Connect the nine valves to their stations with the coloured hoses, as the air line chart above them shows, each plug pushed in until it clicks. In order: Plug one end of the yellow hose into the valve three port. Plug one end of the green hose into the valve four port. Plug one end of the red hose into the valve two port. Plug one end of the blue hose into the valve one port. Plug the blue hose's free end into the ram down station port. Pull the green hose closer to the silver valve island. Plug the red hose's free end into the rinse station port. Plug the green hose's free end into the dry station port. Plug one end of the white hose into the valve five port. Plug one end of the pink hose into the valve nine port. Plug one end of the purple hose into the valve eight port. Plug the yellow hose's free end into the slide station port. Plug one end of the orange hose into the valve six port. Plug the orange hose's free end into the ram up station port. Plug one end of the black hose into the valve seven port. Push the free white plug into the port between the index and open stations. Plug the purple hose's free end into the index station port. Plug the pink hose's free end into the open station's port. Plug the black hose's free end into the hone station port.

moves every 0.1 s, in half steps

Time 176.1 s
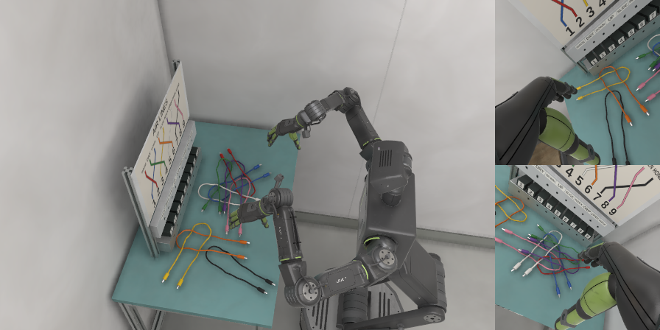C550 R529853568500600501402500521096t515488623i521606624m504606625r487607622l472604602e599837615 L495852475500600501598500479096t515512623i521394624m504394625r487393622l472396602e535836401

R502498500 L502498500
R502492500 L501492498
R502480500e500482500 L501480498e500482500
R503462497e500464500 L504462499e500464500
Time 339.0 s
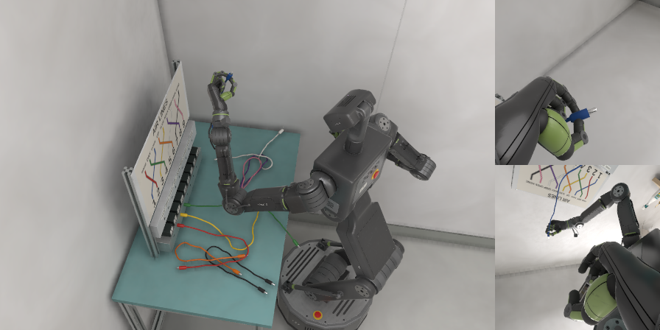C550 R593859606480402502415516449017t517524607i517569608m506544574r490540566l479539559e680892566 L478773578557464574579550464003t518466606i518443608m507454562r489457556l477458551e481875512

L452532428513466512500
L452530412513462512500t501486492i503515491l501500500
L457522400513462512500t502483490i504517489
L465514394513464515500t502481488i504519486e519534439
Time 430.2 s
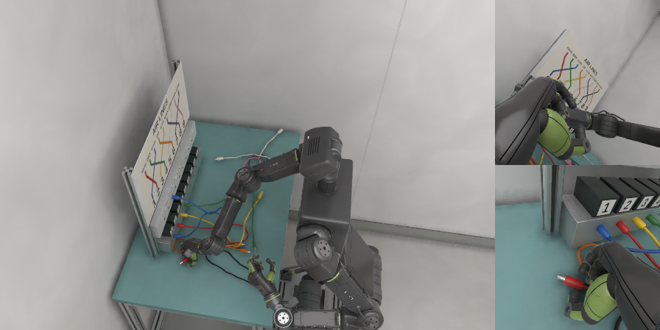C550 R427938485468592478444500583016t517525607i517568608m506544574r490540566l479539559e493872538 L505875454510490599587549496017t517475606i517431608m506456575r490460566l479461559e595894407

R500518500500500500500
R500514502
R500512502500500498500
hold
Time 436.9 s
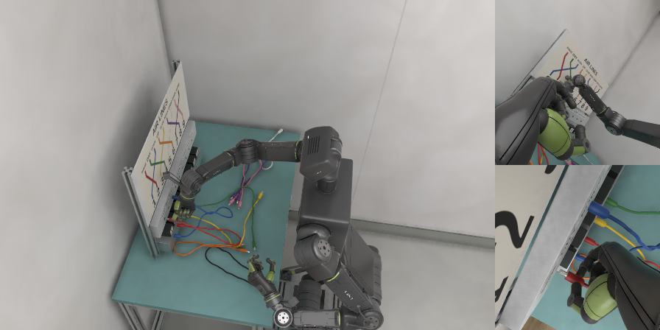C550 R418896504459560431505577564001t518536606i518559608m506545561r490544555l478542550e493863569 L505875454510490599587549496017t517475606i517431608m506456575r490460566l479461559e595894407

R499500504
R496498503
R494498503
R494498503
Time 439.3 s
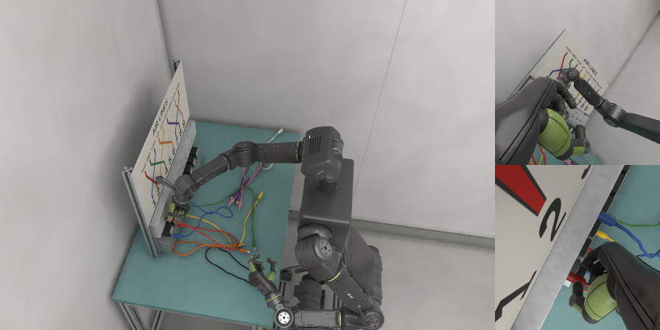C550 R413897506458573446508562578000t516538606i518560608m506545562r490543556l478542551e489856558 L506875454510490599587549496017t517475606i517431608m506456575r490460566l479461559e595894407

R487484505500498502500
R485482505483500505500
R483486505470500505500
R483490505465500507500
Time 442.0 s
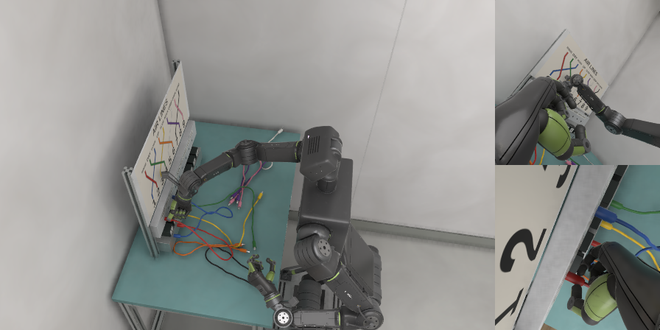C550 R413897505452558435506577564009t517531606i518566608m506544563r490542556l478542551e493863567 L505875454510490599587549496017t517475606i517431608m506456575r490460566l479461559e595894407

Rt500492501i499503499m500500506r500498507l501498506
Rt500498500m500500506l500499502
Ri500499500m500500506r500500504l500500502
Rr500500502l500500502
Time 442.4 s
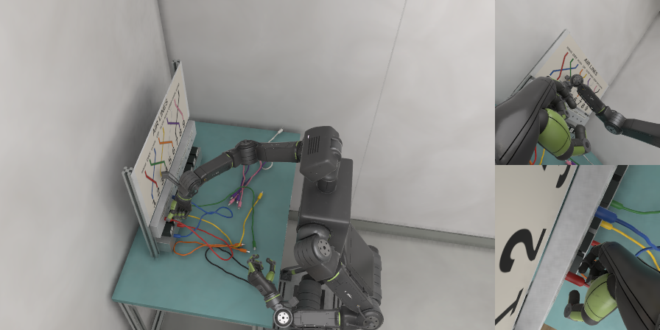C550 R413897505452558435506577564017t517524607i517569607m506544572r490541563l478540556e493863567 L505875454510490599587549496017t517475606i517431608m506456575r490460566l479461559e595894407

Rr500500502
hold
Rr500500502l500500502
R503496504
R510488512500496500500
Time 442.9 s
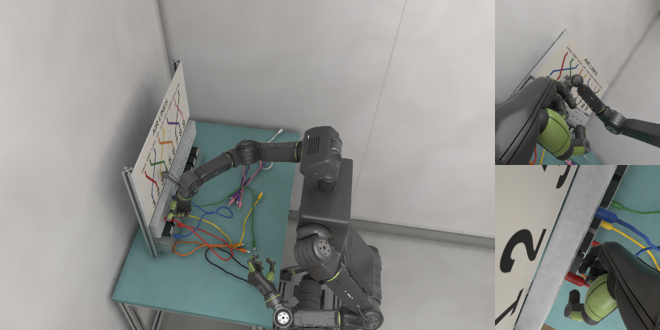C550 R413896505452558435506577564017t517525607i517569608m506544574r490541566l478540559e493863567 L505875454510490599587549496017t517475606i517431608m506456575r490460566l479461559e595894407

R520480521498490498500l501499501
R535476522495484497500
R550474517495480497500
R565474508495474497500
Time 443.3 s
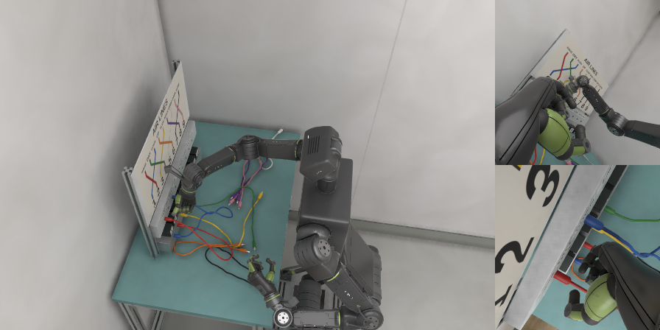C550 R420892509460557429501578562017t517525607i517569608m506544574r490541566l479539560e496863575 L505875454510490599587549496017t517475606i517431608m506456575r490460566l479461559e595894407

R578476502495466495500
R589478496493458495500
R594478493491452496500
R599478494491448496500
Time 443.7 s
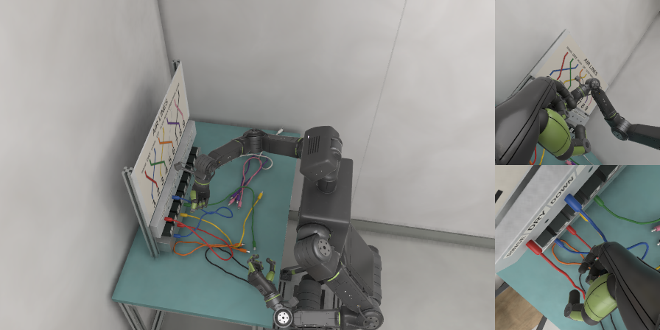C550 R439887507485554418486581556017t517525607i517569608m506544574r490541566l479539560e501864584 L505875454510490599587549496017t517475606i517431608m506456575r490460566l479461559e595894407

R603480495489446496500
R600486500489448496500
R595490509489450498500e532520531
R583500521491456496500
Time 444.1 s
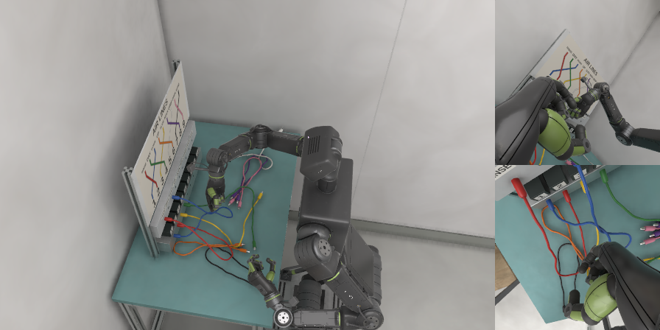C550 R462884507518548414469586542017t517525607i517569608m506544574r490541566l479539560e508867592 L505875454510490599587549496017t517475606i517431608m506456575r490460566l479461559e595894407

R571510534493464495500
R552518541497474494500
R538520542499482496500
R527516536499488496500
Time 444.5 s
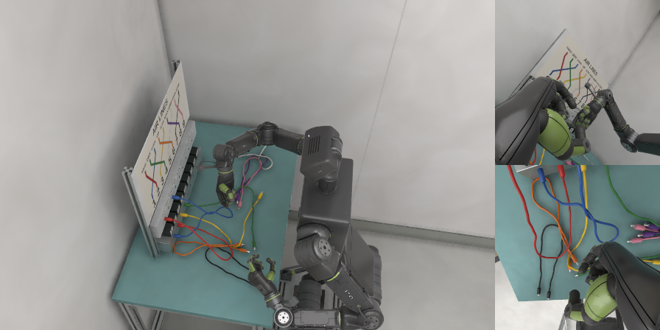C550 R475887516537545418465588532017t517525607i517569608m506544574r490541566l479539560e516869599 L506875455510490599587549496017t517475606i517431608m506456575r490460566l479461559e595894407

R519512527499492496500
R511506514500494498500
hold
hold
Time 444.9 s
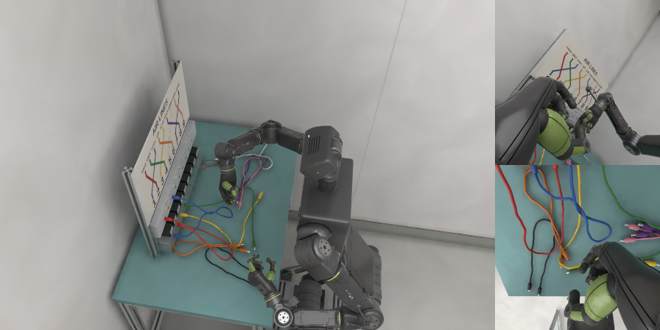C550 R478889520541544420465589530017t517525607i517569608m506544574r490541566l479539560e519870602 L506875455510490599587549496017t517475606i517431608m506456575r490460566l479461559e595894407

hold
hold
hold
R500500500
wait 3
B497502500
B489509500
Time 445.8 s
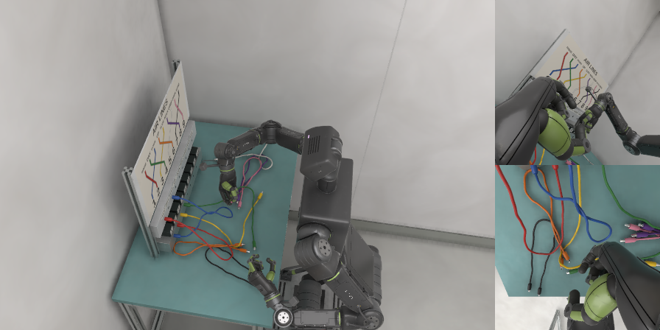C550 R478889519541544420465589530017t517525607i517569608m506544574r490541566l479539560e519870601 L506875454510490599587549496017t517475606i517431608m506456575r490460566l479461559e595894407

B479518500
B468527500
B460534500
B456537500
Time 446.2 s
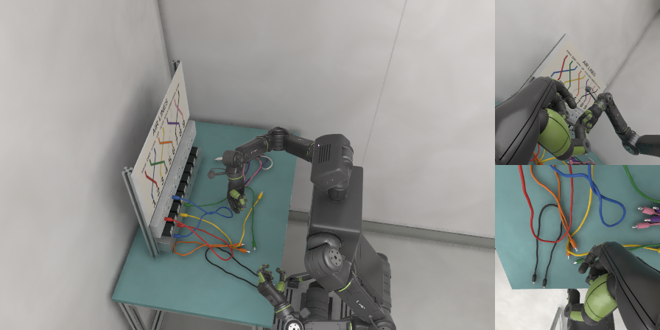C550 R488889507541544420465589530017t517525607i517569608m506544574r490541566l479539560e529870588 L516875442510490599587549496017t517475606i517431608m506456575r490460566l479461559e606893394

B455538500
B457536500
B463531499
B470525499
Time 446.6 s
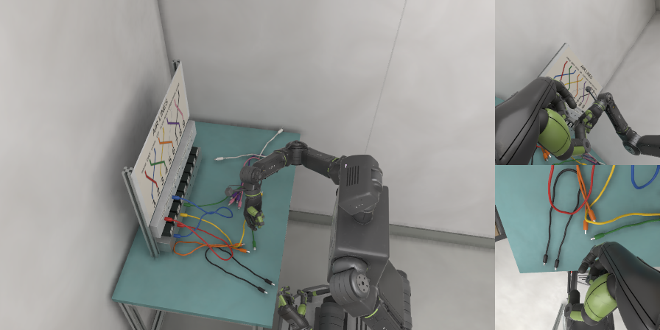C550 R504889487541544420465588531017t517525607i517569608m506544574r490541566l479539560e545870570 L532875422510490599587549496017t517475606i517431608m506456575r490460566l479461559e621894375

B480517500
B491507500
hold
hold
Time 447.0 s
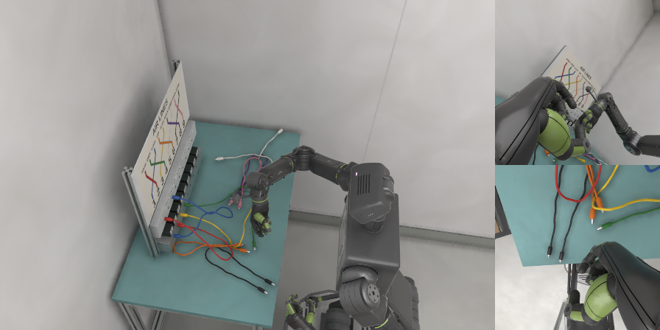C550 R509889482541544420465588531017t517525607i517569608m506544574r490541566l479539560e550870565 L537875417510490599587549496017t517475606i517431608m506456575r490460566l479461559e625894370

hold
hold
hold
hold
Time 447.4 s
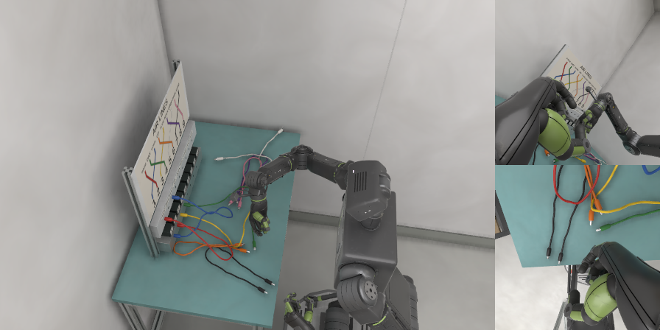C550 R508889483541544420465589530017t517525607i517569608m506544574r490541566l479539560e549870565 L536875418510490599587549496017t517475606i517431608m506456575r490460566l479461559e626894370

hold
hold
R494500513499498506500
R489498527499494514500
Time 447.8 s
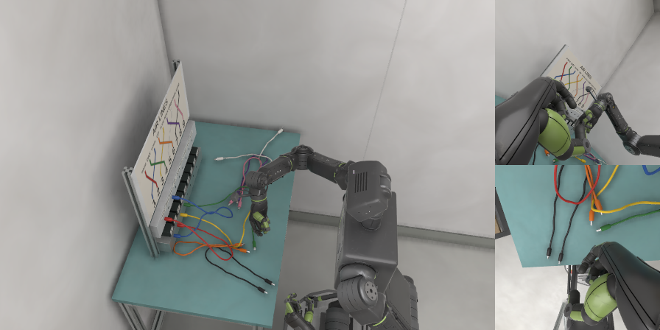C550 R508889483541544420463588530017t517525607i517569608m506544574r490541566l479539560e550870565 L536875418510490599587549496017t517475606i517431608m506456575r490460566l479461559e626894370

R483498540500492520500
R476498547500490524500
R472502556502486530500
R467510565504482534500
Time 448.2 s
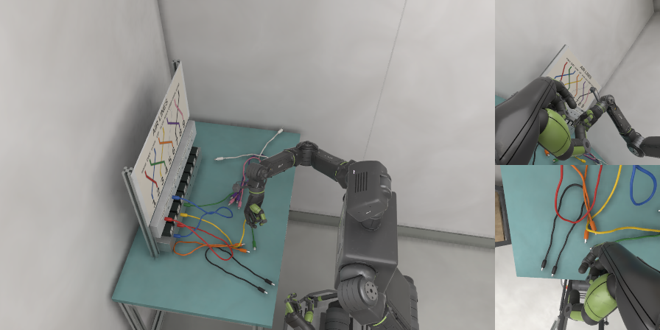C550 R503889494538552424445579526017t517525607i517569608m506544574r490541566l479539560e555868570 L536875418510490599587549496017t517475606i517431608m506456575r490460566l479461559e626894370

R469534563507478535500
R473560554509474535500
R483580538511466535500
R492588520512462530500
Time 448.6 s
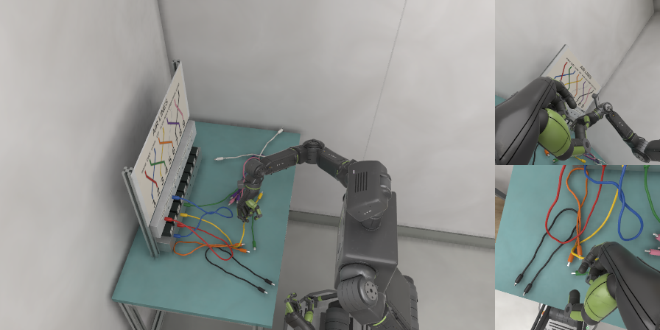C550 R497902506538566435422561516017t517525607i517569608m506544574r490541566l479539560e562871573 L536875418510490599587549496017t517475606i517431608m506456575r490460566l479461559e626894370

R495586505511464526500
R498578498511468526500
R500564498510472522500
R500552500508478519500
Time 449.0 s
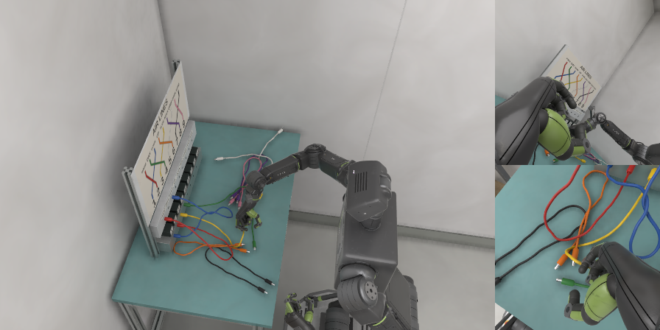C550 R496918508540577449411546501017t517525607i517569608m506544574r490541566l479539560e565876571 L536875418510490599587549496017t517475606i517431608m506456575r490460566l479461559e626894370

R498542500507482515500
R500530500506488511500
R500514500503494506500
R500504500500498502500
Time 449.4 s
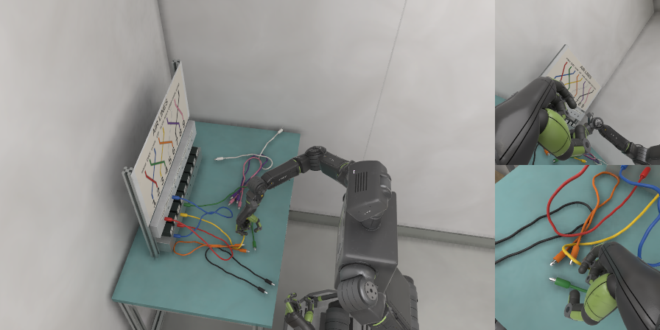C550 R496927508538582458408538491017t517525607i517569607m506544574r490541566l479539560e566878571 L536875418510490599587549496017t517475606i517431608m506456575r490460566l479461559e626894370

hold
hold
R503504495500500508500
R506510491499500518500
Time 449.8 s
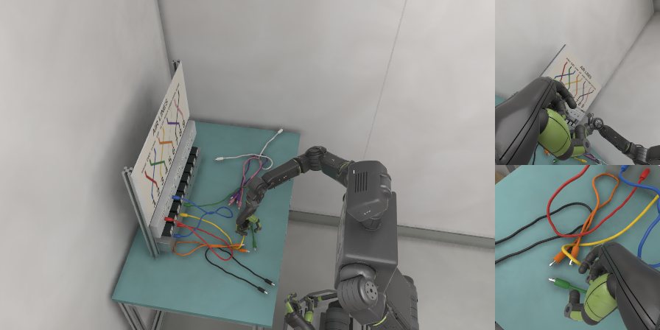C550 R496927508536583458407535491017t517525607i517569607m506544574r490541566l479539560e567879571 L536875418510490599587549496017t517475606i517431608m506456575r490460566l479461559e626894370

R508514486497500527500
R509516484496500531500
R511522484496502533500
R509524482496502533500i500501501
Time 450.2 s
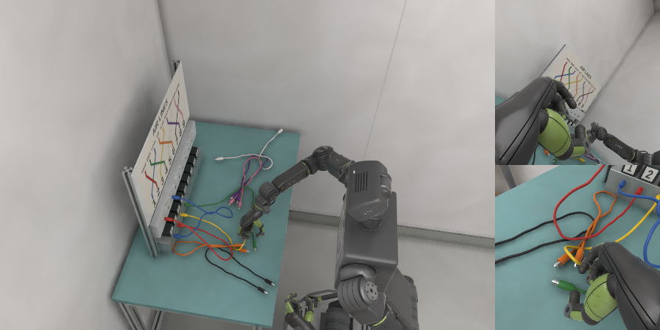C550 R498932505516588456401513490017t517525607i517569607m506544574r490541566l479539560e576881573 L536875418510490599587549496017t517475606i517431608m506456575r490460566l479461559e626894370

R506526487499500525500
R504528491499500514500
R501524496
R500518500
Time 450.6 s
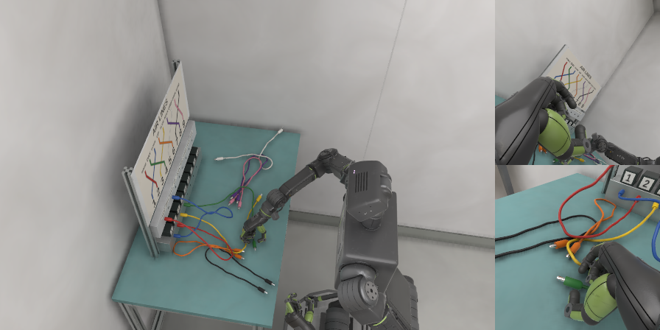C550 R498937503505589455400500490017t517525607i517569608m506544574r490541566l479539560e581885572 L536875418510490599587549496017t517475606i517431608m506456575r490460566l479461559e626894370

R498508500500500500500
hold
R500500500
Ri499500500
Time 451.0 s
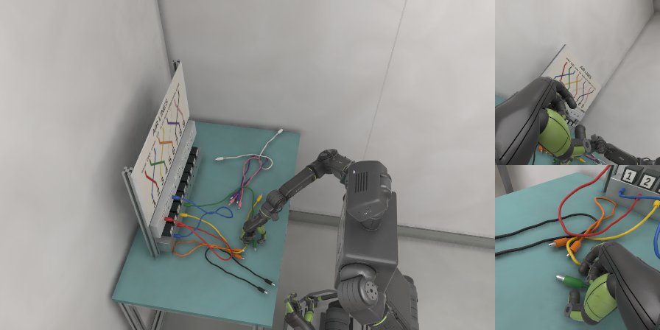C550 R498939503505589455400500490017t517525607i517569608m506544574r490541566l479539560e581885572 L536875418510490599587549496017t517475606i517431608m506456575r490460566l479461559e626894370

hold
R498504500
R498510500
R500512500
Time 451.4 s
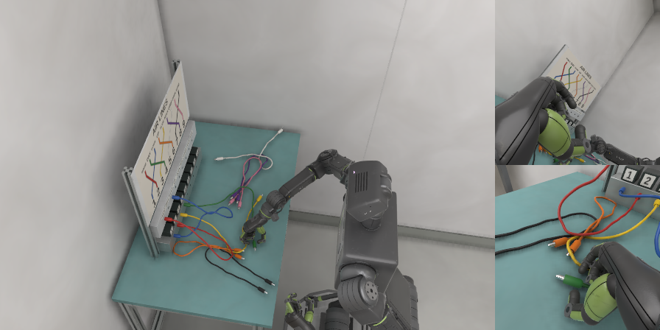C550 R498940503504589455400500490017t517525607i517569608m506544574r490541566l479539560e581885571 L536875418510490599587549496017t517475606i517431608m506456575r490460566l479461559e626894370

R500510500i499501500
R502510500
hold
hold
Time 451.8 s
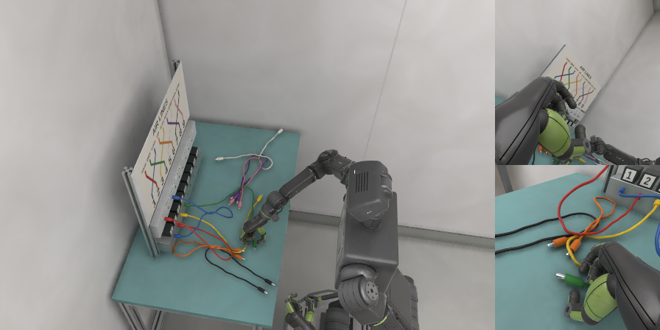C550 R498940503504589455400499490016t517525606i517569607m506544574r490541566l479539560e581885571 L536875418510490599587549496017t517475606i517431608m506456575r490460566l479461559e626894370

R502506500t500505500i500496500
R502504500
hold
R502502500i500496500
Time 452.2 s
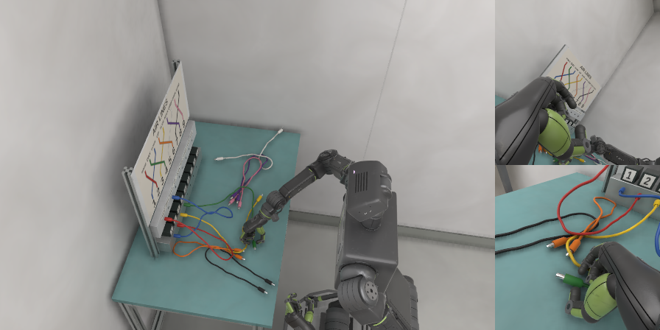C550 R498940503504589455400499490011t517529606i517566607m506544574r490541566l479539560e581885571 L536875418510490599587549496017t517475606i517431608m506456575r490460566l479461559e626894370

Rt500501500i500496500
Rt500501500i500496500
R502504500t500502500i500496500
Rt500503500i500496500
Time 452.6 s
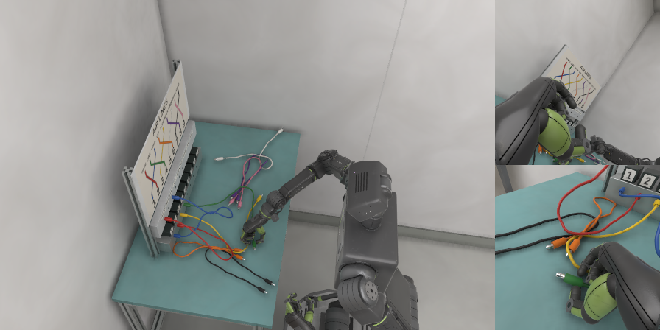C550 R498940503504589455400499490008t517531606i518563607m506544574r490541566l479539560e581885571 L536875418510490599587549496017t517475606i517431608m506456575r490460566l479461559e626894370

Rt500503500i500496500
Rt500503500i500496500
Rt501500500i500496500
Rt501503498i501496498r500500499l500500499
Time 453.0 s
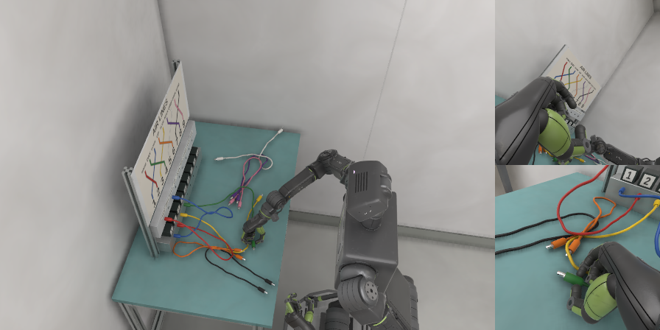C550 R498940503504589455400499490004t517533607i518560608m506544574r490541566l479539560e581885571 L536875418510490599587549496017t517475606i517431608m506456575r490460566l479461559e626894370

R502498500t502514492i503486492m500500498r500500497l500500498
R502488500t503524485i505479485m500500497l501500497
R502474500t503525484i504477484m500500497r500500497
R500464500i504477484m500500497r500500497l501501497
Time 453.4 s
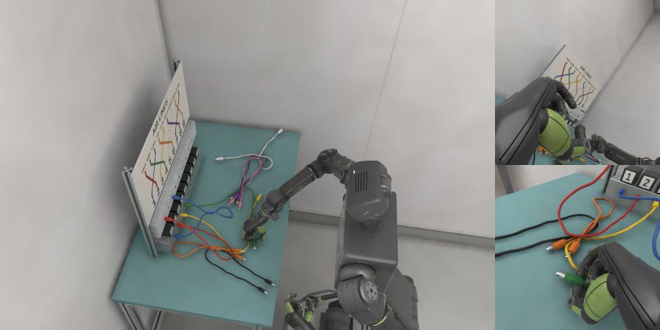C550 R498937503504589455400500490001t518535606i519559607m506544571r490540563l479539557e581884572 L536875418510490599587549496017t517475606i517431608m506456575r490460566l479461559e626894370

R500456498m500500497r500500497
R500452498t504525482i505476482m500500497r500500497l500500498
R500456500m500500497r500500497l500500498
R500464500
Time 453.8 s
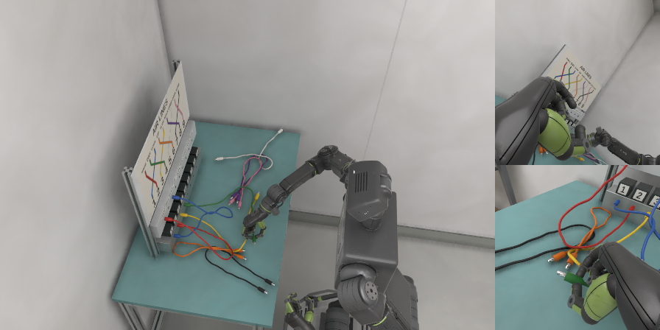C550 R498928503504589455400500491000t518536606i519558608m506544568r490540560l479539554e580881574 L536875418510490599587549496017t517475606i517431608m506456575r490460566l479461559e626894370

R500480498t504525482m500500497r500501497l500501498
hold
Rm500500497l500501498
Rm500501498r499501499
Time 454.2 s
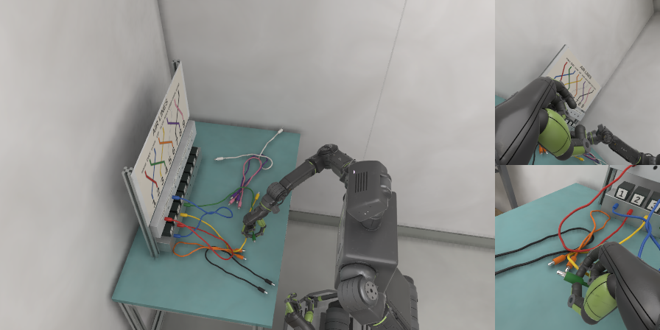C550 R498925503504589455400500490000t518536606i518559608m507544564r491541557l479541552e580880575 L536875418510490599587549496017t517475606i517431608m506456575r490460566l479461559e626894370

R500496500
R500486500500498498500
R500472500497496496500r500501499l500501499
R500458498495494493500
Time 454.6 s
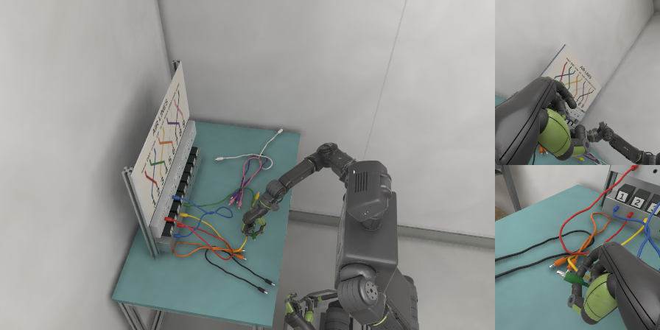C550 R498921503507588454401502489001t518536606i518559608m507545563r490542556l478541551e579879575 L536875418510490599587549496017t517475606i517431608m506456575r490460566l479461559e626894370

R500448498492492491500
R498436500492490489500
R501428504490492488500
R501416514488494482500
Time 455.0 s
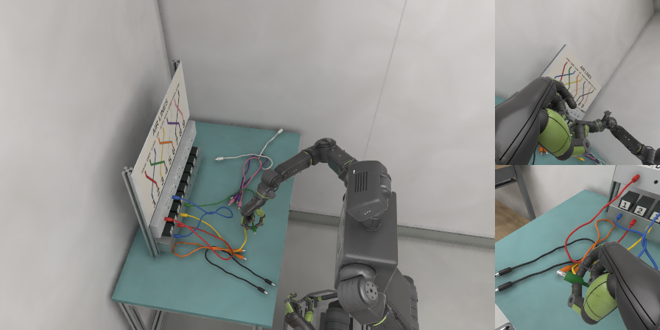C550 R499907503517584448402510483001t518536606i518559608m507545563r490543556l478542551e576873577 L536875418510490599587549496017t517475606i517431608m506456575r490460566l479461559e626894370

R503412528487498476500
R503422550486506468500
R505438568486512460500
R508456578488518456500
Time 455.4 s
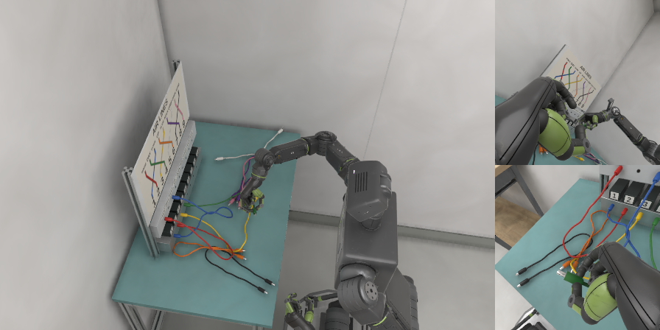C550 R500891515534571439406533487001t518536606i518559608m507545563r490543556l478542551e574865580 L536875418510490599587549496017t517475606i517431608m506456575r490460566l479461559e626894370

R508468578488522456500
R507478570486524460500
R507484560489522465500
R507488550491518471500
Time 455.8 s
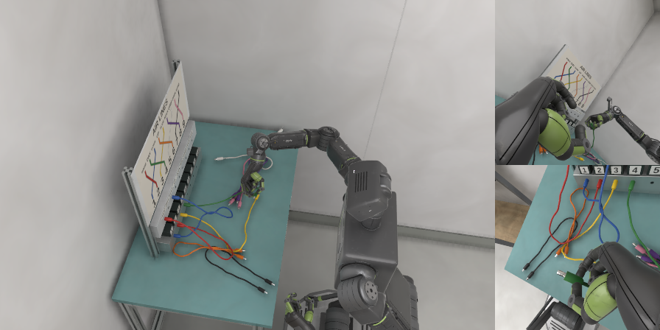C550 R502886528540556427417555497001t518536606i518559608m506545563r490543556l478542551e576861582 L536875418510490599587549496017t517475606i517431608m506456575r490460566l479461559e626894370

R505490540492516477500
R502492530492512481500
R502492524495510487500
R502496512499506492500
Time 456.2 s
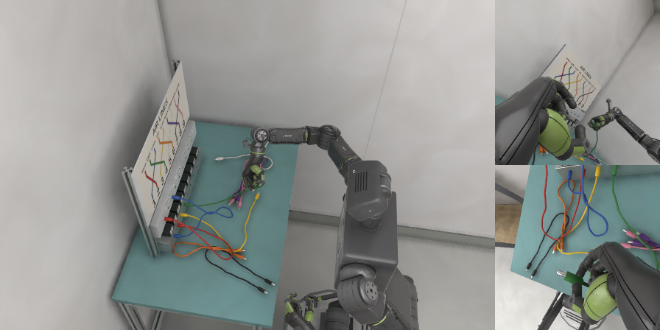C550 R503884535539545420426567502001t518536606i518559608m506545563r490543556l478542551e577860583 L536875418510490599587549496017t517475606i517431608m506456575r490460566l479461559e626894370

hold
hold
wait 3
R499498496
hold
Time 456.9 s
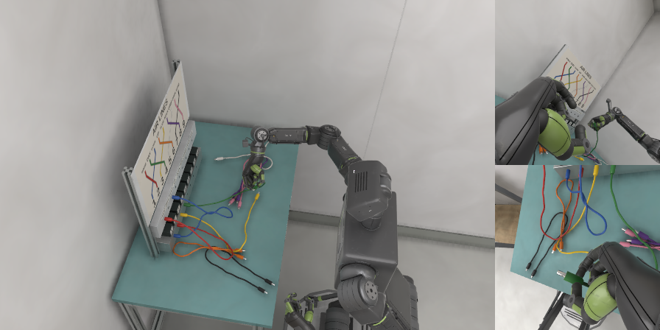C550 R503884535539545420426568502001t518536606i518559608m507545563r490543556l478542551e577859583 L536875418510490599587549496017t517475606i517431608m506456575r490460566l479461559e626894370

hold
hold
B501500505
B504502518
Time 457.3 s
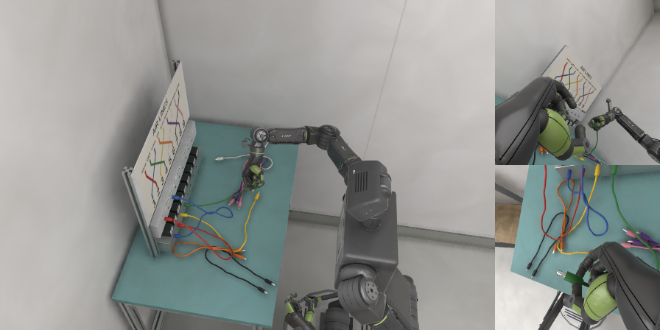C550 R502884534540545420426568501001t518536606i518559608m506545563r490543556l478542551e576859583 L536875417509490599587549497017t517475606i517431608m506456575r490460566l479461559e626894370

B508504536
R495500497 B511505551
B512506559
B513506559
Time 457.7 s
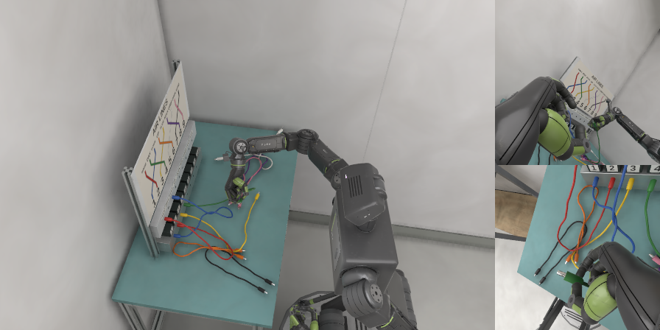C550 R485884517552545427427568490001t518536606i518559608m506545563r490543556l478542551e554860577 L537875407494490599587549510017t517475606i517431608m506456575r490460566l479461559e633894374

B511505550
B508503536
B503501518
hold
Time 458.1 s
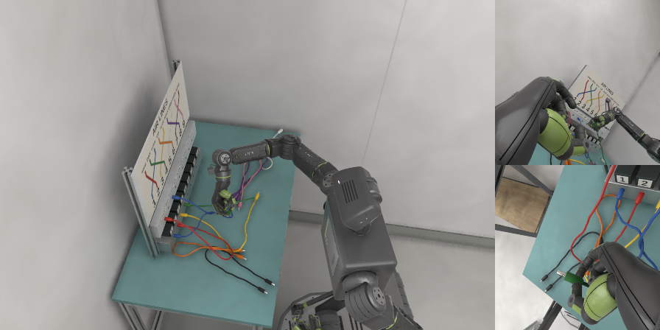C550 R476884506558545433428568483001t518536606i518559608m506545563r490543556l478542551e536859571 L538875401485490598586548518017t517475606i517431608m506456575r490460566l479461559e637894378

hold
hold
hold
hold
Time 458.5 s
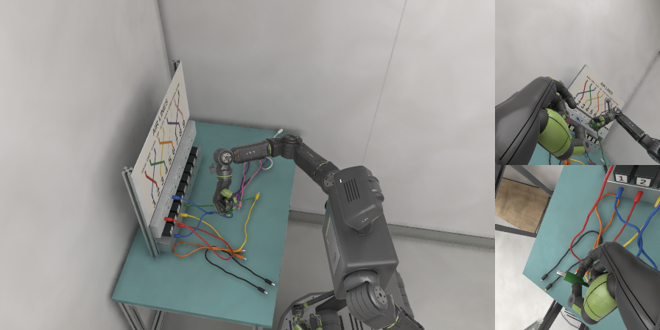C550 R477884506558545432428568484001t518536606i518559608m506545563r490543556l478542551e537859571 L539875401485490598585549518017t517475606i517431608m506456575r490460566l479461559e638894378

E494500
E473500
E441500
E411500
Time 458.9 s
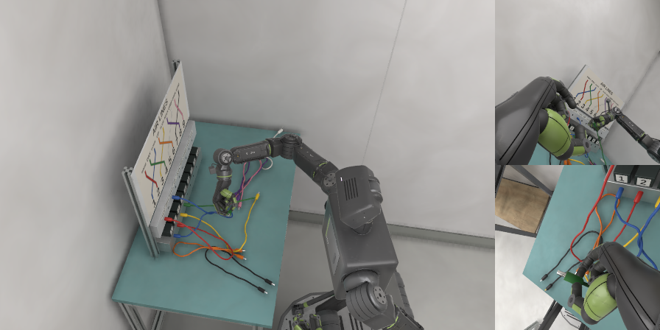C550 R477884506558545432428568484001t518536606i518559608m506545563r490543556l478542551e537859571 L539875401485490598585549518017t517475606i517431608m506456575r490460566l479461559e637894377

E395500
E401500
E426500
hold
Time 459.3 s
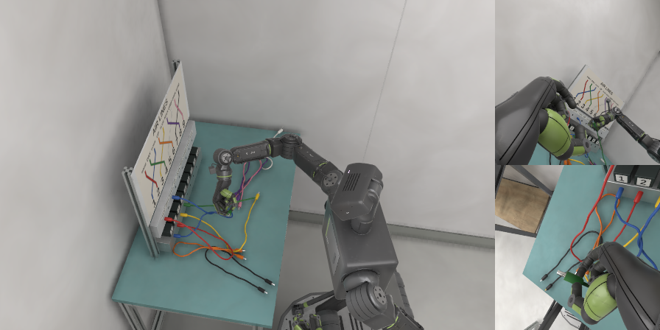C550 R477884506558545432428568484001t518536606i518559608m506545563r490543556l478542551e537859571 L539875401485490598585549518017t517475606i517431608m506456575r490460566l479461559e637894377

hold
hold
hold
hold
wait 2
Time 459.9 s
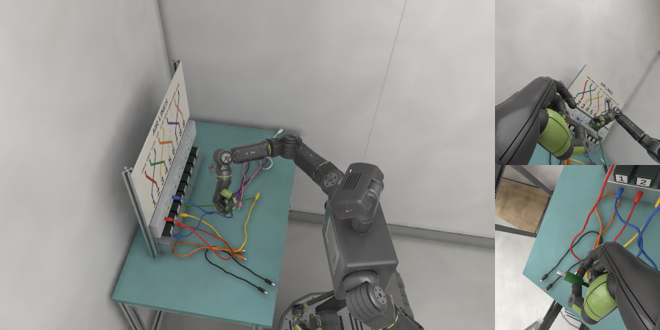C550 R477884506558545432428568484001t518536606i518559608m507545563r490543556l478542551e537859571 L539875401485490598585549518017t517475606i517431608m506456575r490460566l479461559e637894377

R498500501502506495500
R495502503502514487500
R490502503502520483500
R489504504502524478500
